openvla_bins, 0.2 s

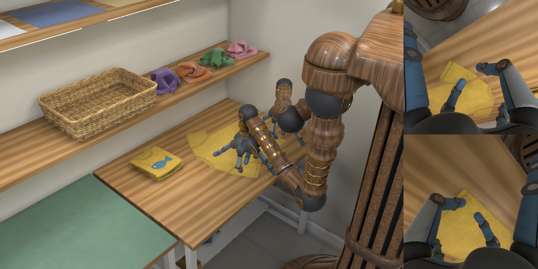R 408 2 2044, 3 83 55, -74 39 -55, 34, tips 0 -29 177, 145 0 159, 0 25 176, -145 0 159. L 188 139 1758, 0 79 61, -45 55 -71, 41, tips 0 30 179, 144 0 160, 0 -30 179, -141 0 162. Base. Camera 1196, -3 -83 -55

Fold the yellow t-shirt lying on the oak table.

128 128 128 128 128 128 55 128 127 129 129 128 127 128 132 129 127 128 127 139 129 145 123 146 139 54 128 128 128 128 128 128 128 128 128 129 128 129 128 128 128
